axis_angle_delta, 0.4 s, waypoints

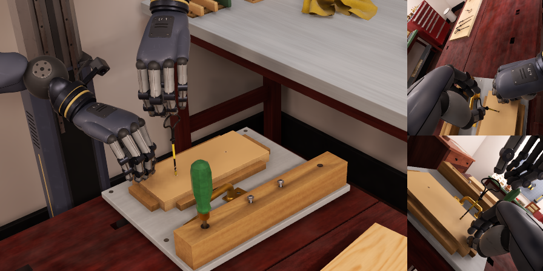R 432 -92 37, 36 14 -92, 86 32 39, 1, tips 15 39 124, 21 56 125, 4 56 125, -12 57 121, -28 58 110. L 453 -59 159, 0 2 -100, -66 75 1, 27, tips 14 -27 124, 21 -68 125, 4 -69 125, -13 -68 122, -28 -69 110. Base. Camera 1218 -511 617, -71 49 -51, 60 80 -6

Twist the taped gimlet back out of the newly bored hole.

right position: -0.1 -0.2 -0.8; rotation: -0.62 0.77 -0.16 0.7; gripper: 1.8; thumb: -0.1 -1.7 0.4
left position: -0.1 0.9 -0.1; rotation: -0.01 0.01 -1.00 41.8; gripper: 2.9; thumb: 0.1 0.2 0.0; ring: 0.1 -0.2 0.0; little: 0.0 -0.2 0.0
